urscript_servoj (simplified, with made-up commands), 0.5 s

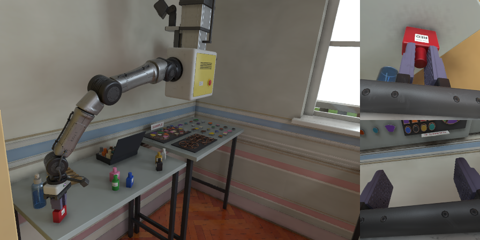R joints 121 73 -84 140 -57 105 -109, 281 -300 1420, 0 0 -100, 0 100 0, 94. L joints 13 82 -91 54 155 -31 -40, 117 783 899, 0 0 -100, -47 88 0, 17. Torso joints 561. Base. Camera -643 1210 1476, 48 -84 -26, -85 -52 7
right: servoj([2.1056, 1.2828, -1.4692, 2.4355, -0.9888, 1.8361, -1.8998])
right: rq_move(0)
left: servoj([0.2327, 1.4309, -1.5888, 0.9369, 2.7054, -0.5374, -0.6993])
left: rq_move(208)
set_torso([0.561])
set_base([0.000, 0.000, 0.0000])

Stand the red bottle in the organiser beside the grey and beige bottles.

right: servoj([2.1060, 1.2840, -1.4691, 2.4345, -0.9891, 1.8379, -1.9015])
left: servoj([0.2879, 1.5988, -1.5743, 1.2104, 2.4807, -0.4797, -0.5223])
left: rq_move(254)
set_base([0.000, 0.000, -0.0001])
